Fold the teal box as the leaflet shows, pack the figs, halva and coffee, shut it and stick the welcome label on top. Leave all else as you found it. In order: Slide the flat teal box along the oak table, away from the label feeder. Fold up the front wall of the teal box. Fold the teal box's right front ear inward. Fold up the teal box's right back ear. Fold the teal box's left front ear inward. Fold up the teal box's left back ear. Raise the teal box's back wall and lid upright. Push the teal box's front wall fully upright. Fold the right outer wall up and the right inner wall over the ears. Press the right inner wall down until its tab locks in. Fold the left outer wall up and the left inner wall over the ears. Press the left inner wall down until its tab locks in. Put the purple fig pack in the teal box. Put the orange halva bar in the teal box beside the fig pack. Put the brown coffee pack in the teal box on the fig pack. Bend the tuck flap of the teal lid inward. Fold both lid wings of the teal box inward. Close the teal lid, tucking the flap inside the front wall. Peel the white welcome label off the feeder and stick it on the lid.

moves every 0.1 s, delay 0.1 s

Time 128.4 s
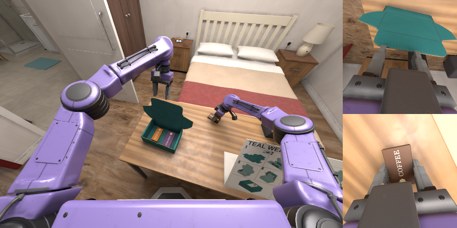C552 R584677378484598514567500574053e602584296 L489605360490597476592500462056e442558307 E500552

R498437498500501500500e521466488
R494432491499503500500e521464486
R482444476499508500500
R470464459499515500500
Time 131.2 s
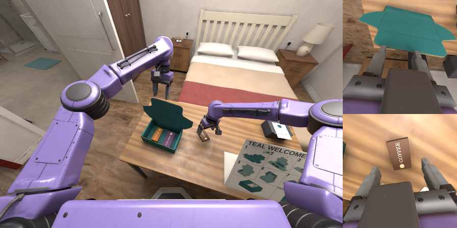C552 R556663341499600502594501535088e608561291 L489605360490597476592500462056e442558307 E500552

hold
hold
R500519501
R499537502
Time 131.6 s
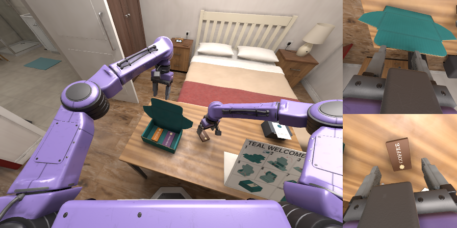C552 R556663341499600503594500535088e608562292 L489605360490597476592500462056e442559307 E500552

R499545501
R499538501e491522509
R500523500
hold
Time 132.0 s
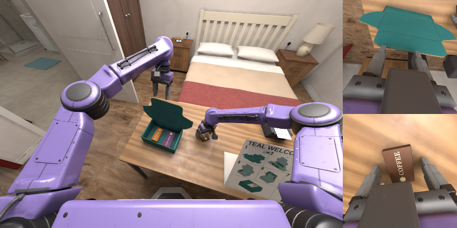C552 R556677342499600502594500535088e604568295 L489605360490597476592500462056e442559307 E500552

hold
R500500500
hold
R500500500500499499463
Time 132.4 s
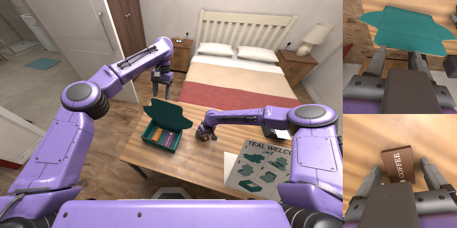C552 R556679342499600503594500535088e604570296 L489605360490597476592500462056e442559307 E500552

hold
R500500500500500500500
R500500500
hold
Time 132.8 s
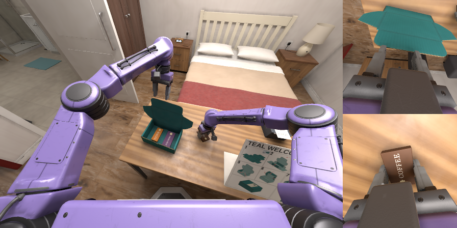C552 R556679342499600503593500536054e604570296 L489605360490597476592500462056e442559307 E500552

R500500500500500500496
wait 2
R500480500
R500459500
R499439499e514468485
